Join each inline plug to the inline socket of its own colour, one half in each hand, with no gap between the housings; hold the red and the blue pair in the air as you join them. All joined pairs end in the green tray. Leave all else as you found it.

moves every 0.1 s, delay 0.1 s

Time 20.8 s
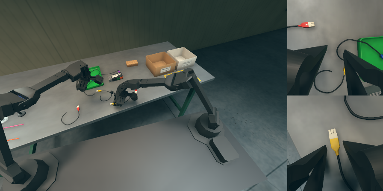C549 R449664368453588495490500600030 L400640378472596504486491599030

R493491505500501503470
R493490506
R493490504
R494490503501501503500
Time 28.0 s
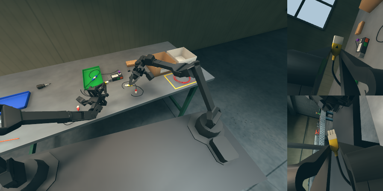C549 R480621370466529411466585541013 L438618372506489599505599511014

L549482480531500538500
L546485488522500523500
L535487495513500510500
L521489499
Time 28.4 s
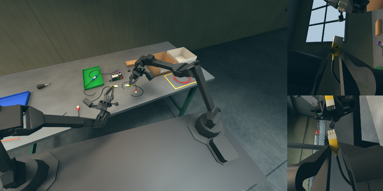C549 R480621370466529411466585541013 L452617367515468594470589535014

L511489500
hold
hold
hold
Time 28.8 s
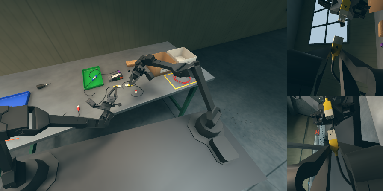C549 R480621370466529411466585541013 L454617367515467593470588536014

hold
hold
hold
hold
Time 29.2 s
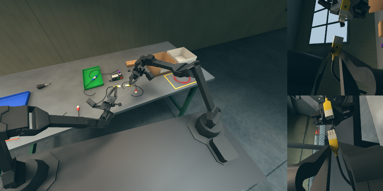C549 R480621370466529411466585541013 L454617367515467593470588536014

hold
hold
hold
hold
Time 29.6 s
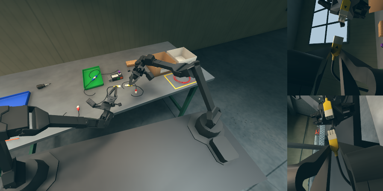C549 R480621370466529411466585541013 L454617367515467593470588536014

hold
hold
hold
hold
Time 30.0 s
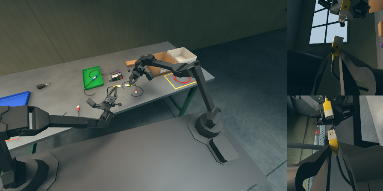C549 R480621370466529411466585541013 L454617367515467593470588536014

hold
L503490499503500499500
hold
hold
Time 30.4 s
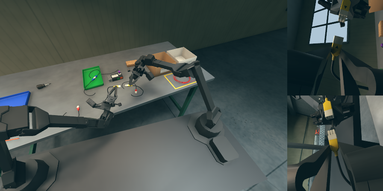C549 R480621370466529411466585541013 L454617367515467593469588536014

R496491498502500502500 L506490500502500499500
R494491498 L508491501501500499500
R492491496503500501500 L510491502500501499500
R492491495 L510491503500501500500
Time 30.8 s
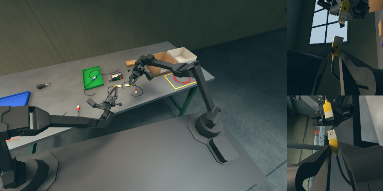C549 R479621370466530411466584542013 L455617368515468593469588536014

R491490495503500501500 L510491503
R492490496 L509491502501500499500
R493490497
hold
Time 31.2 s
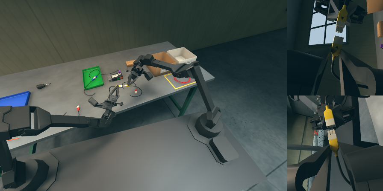C549 R477621369466532412467584543013 L456617369515469594468588534014

hold
hold
hold
hold
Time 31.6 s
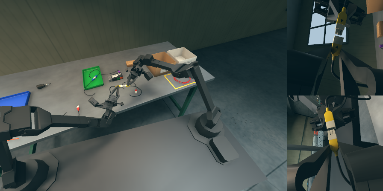C549 R477621369466532412467584543013 L456617369515469594468588534014

hold
R497491498
R496491497
R495491497
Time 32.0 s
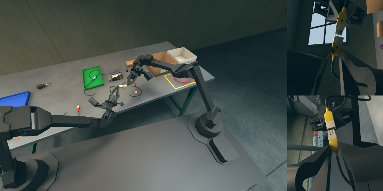C549 R477621369466532412467584543013 L456617369515469594468588534014

R494491496
R494491496
R494491496 L505489499
R494490494501500503500 L508490497502502499500
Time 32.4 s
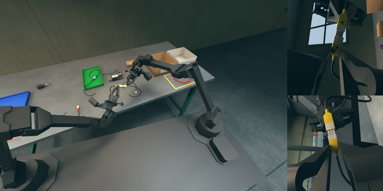C549 R476621368466532412467584543013 L456617369515469594468588534014

R493489492 L511490495502503499500
R493489491500499504500
hold
hold
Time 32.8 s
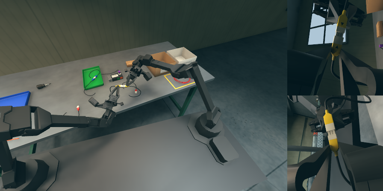C549 R475621368465532412467584543013 L456618369515469594468588534014

R491486487500498504500 L517490491502505499500
R488484483500496504500 L522491488502507500500
R484482478500496505500 L528492484502508500500
R480480473500496506500 L534493480502510501500
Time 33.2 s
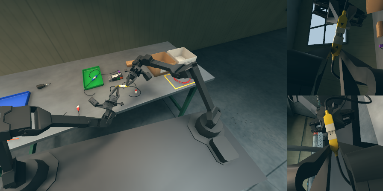C549 R475621368466532412467584543013 L456618369515469594468588534014

R478479468499496507500 L539494476502512501500
R476478465 L543495473502514502500
R476477463499495508500 L545495472
R476477463 L546495471
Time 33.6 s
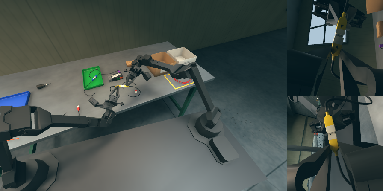C549 R474621368466532411467584543013 L457617369516469594468588534014

R478477464 L545496471
R479478464 L544496472
R484481473500496506500 L533494479502510501500
R490485484500498504500 L519492488502506499500
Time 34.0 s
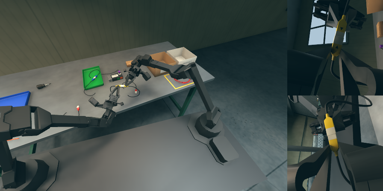C549 R474621368466532412467584543013 L457617369516469594468588534014

R496489494501499503500 L507490496502502498500
R500491501501500501500 L497489502502498498500
L499489501502499498500
R498490498501500502500 L502490499502500498500
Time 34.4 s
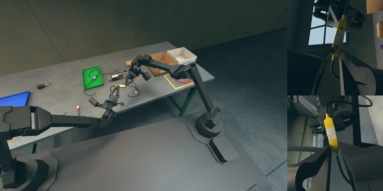C549 R474621368466532411467584543013 L456617369515469594468588534014

R498490497 L504489498
hold
hold
R498490497501499503517 L504489498
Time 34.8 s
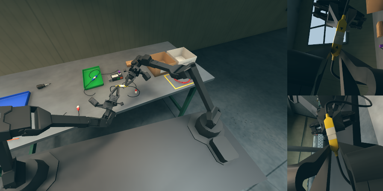C549 R474621368466532412467584543013 L456617369515469594468588534014

hold
hold
hold
R500486506
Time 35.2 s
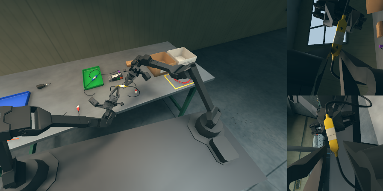C549 R474621368466532412467584543030 L457617369515469594468588534014

R504480521501500502500
R513476535507498506500 L496488504500501495500
R527475547518493514500 L482486514497503488500
R535485550530485523500 L467485525490504476500
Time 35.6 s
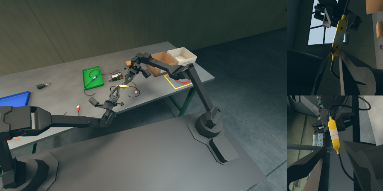C549 R476617375468535412462580546030 L456618369516471594471590533014

R535504544540477529500 L452483536483505464500
R528523535544469531500 L449481541477504453500
R519536527545462530500 L453480540474504446500
R513542526544457527500 L458479537472501441500
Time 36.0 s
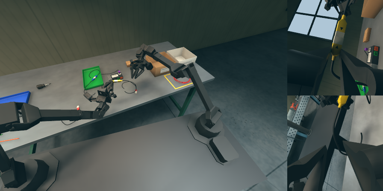C549 R486624388477562425424537554030 L442618382512489599516598509014

R507546527542454524500 L462478535471498438500
R502549528537455519500 L464476535471493436500
R499549528532459514500 L466474535471489435500
R497542524524468510500 L469475534473486438500
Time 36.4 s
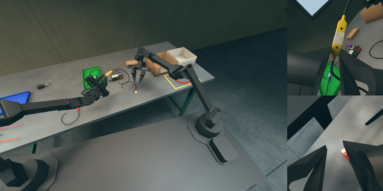C549 R488641397491585448401499515030 L430619392508520598574565481014

R495530518516480506500 L473478532477484444500
R495521511509490503500 L477480530480483450500
R495512506 L478480530482481454500
L476482532482478455500
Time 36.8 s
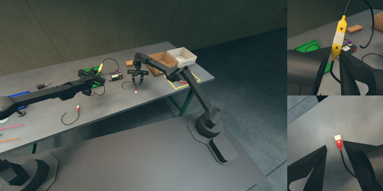C549 R488652401496591458400495498030 L421618401507542591598512487014

R496497501 L472484535482474455500
L466483540481469455500
L460483545480466455500
L454483549483470462500
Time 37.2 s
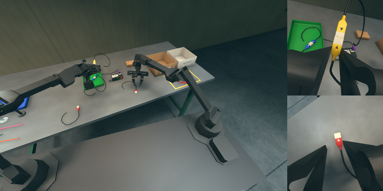C549 R488653402496591458400495498030 L412617413503560580592467521014

L448483552487476470500
L446483551494485482500
L448483548
L456483540
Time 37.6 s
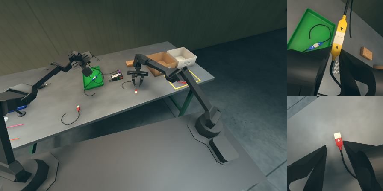C549 R488653402496591458400495498030 L395617428502569572575451545014

L467482531
L480483520
L491482511
L498482505504501499500
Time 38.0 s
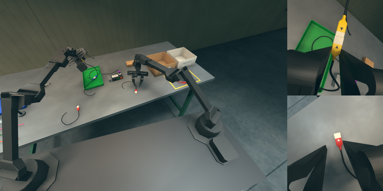C549 R488653402496591458400495498030 L386617436502570572573450546014

hold
hold
hold
hold
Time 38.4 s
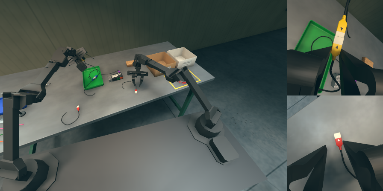C549 R488653402496591458400495498030 L387617436503570572573450546014

hold
hold
hold
hold
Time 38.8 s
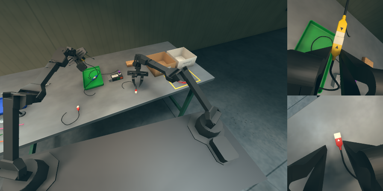C549 R488653402496591458400495498030 L387617436503570572573450546014

hold
hold
hold
L504484491505500499500
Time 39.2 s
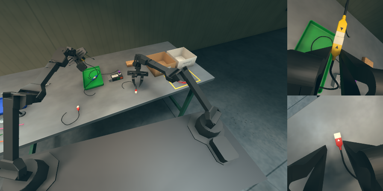C549 R488653402496591458400495498030 L387617436503570572573450546014

L509487480505499499500
L513495470504499499500
L516500468504500499500
L512520478500500500500
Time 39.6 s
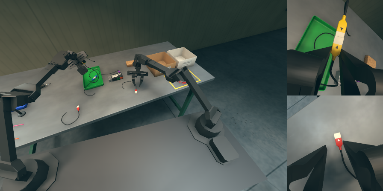C549 R488653402496591458400495498030 L389623429502570571573450547014

L503536492496500500500
L494539506494499501500
L489544515492499501500
L484542523492500501500
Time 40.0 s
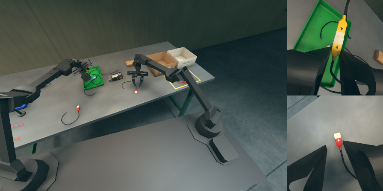C549 R488653402496591458400495498030 L390640428502577564573455551014

L482534528494500500500
L484528527496500500500
L487523523
L492518515500500500500
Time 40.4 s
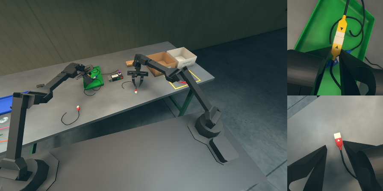C549 R488653402496591458400495498030 L385655434501582557573461555014

L495512510501499499512
L497503507
hold
hold
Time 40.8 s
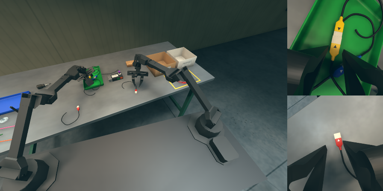C549 R488653402496591458400495498030 L385660436501583556573461556026

L497492503
L499472500503500500500
L502450494505501500500
L504433481505501501500
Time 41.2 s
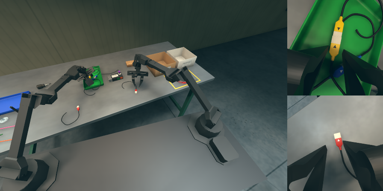C549 R488653402496591458400495498030 L385659435501583555573462556026

L506419468507501503504
L509427452507502505500
L510448437506502507500
L510469427505502508500
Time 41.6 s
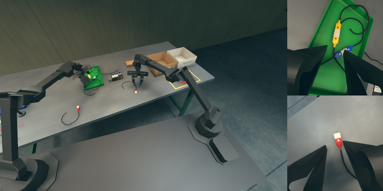C549 R488653402496591458400495498030 L385644422498582557576464555030

L508483422504502510500
L508489420503503511500
L508492419502503512500
L507494418502504512500
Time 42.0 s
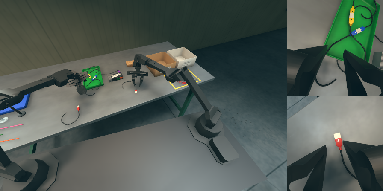C549 R488653402496591458400495498030 L387644396489582556579473555030

L507495418502504512500
L506497418501504512500
L505500419501503511500
L503504425500503509500
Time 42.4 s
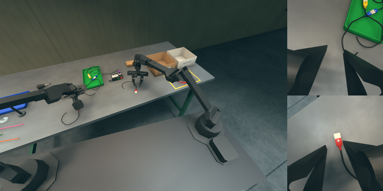C549 R488653402496591458400495498030 L390646370480581555583484553030

L501509435500502508500
L499516454
L498521472500501504500
L498515487
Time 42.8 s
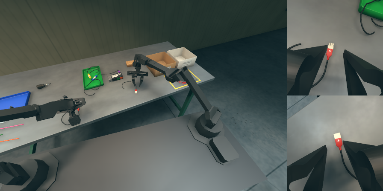C549 R488653402496591458400495498030 L390653352475580554584491553030

hold
L501502499
hold
R497493500 L502500501
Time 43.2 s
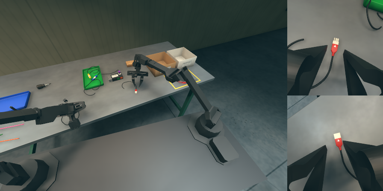C549 R488653402496591458400495498030 L389655351474580554585492552030

R495498498501498502500 L499504503
R493505496 L497509506501499500500
R492512495500498501500 L494515507
R491516494499498501500 L493518508
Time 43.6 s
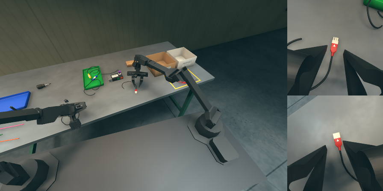C549 R487656401496591458400495497030 L389658352474580554585492553030

R492517495 L494519507
R493515498 L496518505
R494508499501499502500 L497512503
hold
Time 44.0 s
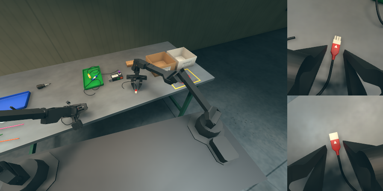C549 R485663401497590457400495497030 L388664354473580554584492553030

hold
L498500501500499500500
hold
hold
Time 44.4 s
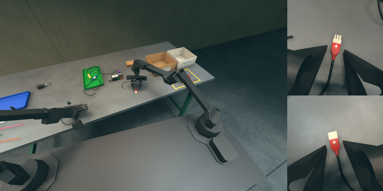C549 R485663401497590457400495497030 L388664354474580554585492553030

R495488499502500503500
R495482500503501504470 L498500501500499500470
R495480500
hold
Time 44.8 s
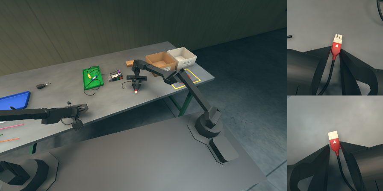C549 R485663401497590457400495497014 L388664354474580555585492552013

hold
R494478500 L497496501
R495469500503500504500 L500480504502499499500
R497456501504501504500 L503461507504499496500
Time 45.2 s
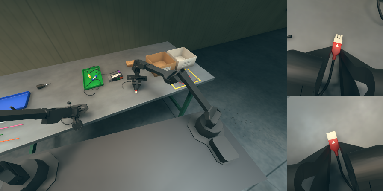C549 R486663401497590457400495498014 L388664353473580554585493552013

R498440500504505504500 L505441511508490485500
R498428500505510504500 L506430513511478473500
R497422500506519502500 L506429512512466462500
R496422500507527501500 L507433511511459455500
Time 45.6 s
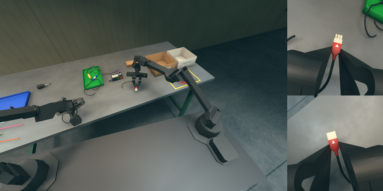C549 R486651400494591459400497508014 L389648355480581555571473565013

R496424495507534501500 L512437510509455451500
R496427488507539501500 L516441509507453449500
R496433476506542502500 L520446509504452449500
R494440465505543503500 L524450509501451449500
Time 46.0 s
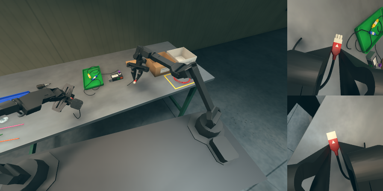C549 R486633398482593469413500549014 L393633356496584553508447584013

R493449455503543504500 L527458510497450450500
R492458449502542505500 L529465510493449451500
R489465447500540506500 L531471510490449452500
R486469447500536507500 L532477509487449453500
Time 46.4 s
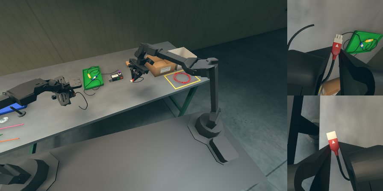C549 R483623384470593482447499585014 L401625358513586549436469570013

R481473453500528507500 L533480509485449454500
R478476462500520507500 L533481509482449455500
R476482475500512505500 L533482509480449456500
R477487486 L533482508477449457500
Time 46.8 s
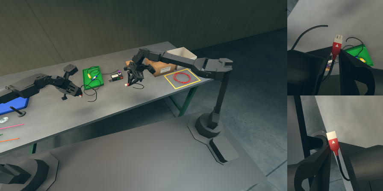C549 R477620371463592489472500596014 L412622359529586543405521521013

R482488495 L534483507474450459500
R487491499 L536483507472451460500
L538484506470452461500
L540484505468453463500
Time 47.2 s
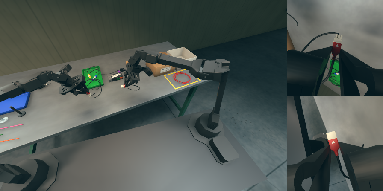C549 R474620369462592490474500596014 L421620361543583537430556455013

L542483504465455465500
L543482504464456466500
L545482505462458468500
L546482505462460470500
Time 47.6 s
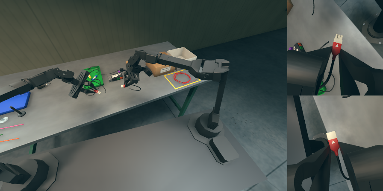C549 R474620369462592490474500596014 L433618362556578528488542410013

L549482506462463473500
L549482506466468476500
L546483507476478483500
L539484507487488489500
